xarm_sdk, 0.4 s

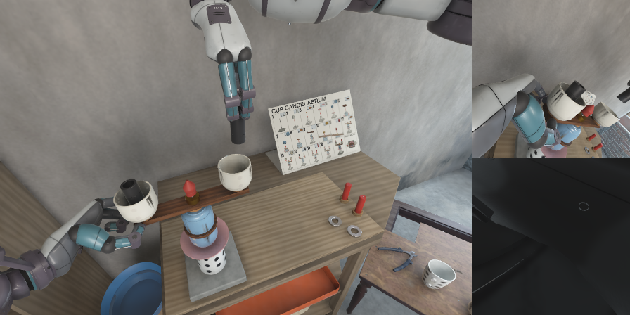R 692 -63 493, 0 0 -100, -89 45 0, 20, tips 21 37 153, 34 77 155, 8 78 154. L 749 165 291, -25 -90 -37, -96 27 -1, 19, tips 24 -30 133, 25 -85 136, 9 -55 78. Camera 374 142 652, 69 -41 -59, -57 -82 -10
right.set_servo_cartesian([692.4, -62.6, 493.0, 179.9, 0.0, -116.8])
right.set_gripper_position(143)
right.move_thumb(21.0, 36.8, 153.1)
right.move_index(34.1, 76.8, 154.7)
right.move_middle(8.4, 77.6, 154.0)
left.set_servo_cartesian([748.8, 165.4, 290.8, -178.9, -68.3, -106.6])
left.set_gripper_position(138)
left.move_thumb(24.3, -30.3, 133.3)
left.move_index(25.3, -84.7, 135.5)
left.move_middle(8.7, -55.4, 78.3)

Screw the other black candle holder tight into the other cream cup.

right.set_servo_cartesian([692.4, -41.4, 456.0, 179.7, -0.1, -110.9])
right.set_gripper_position(37)
right.move_thumb(23.6, 50.9, 149.2)
right.move_index(32.6, 68.0, 152.0)
right.move_middle(8.4, 73.5, 152.0)
left.set_servo_cartesian([748.6, 165.5, 290.6, -179.0, -68.3, -106.5])
left.set_gripper_position(33)
left.move_thumb(25.0, -40.1, 129.6)
left.move_index(27.6, -72.9, 131.1)
left.move_middle(8.7, -55.5, 78.2)
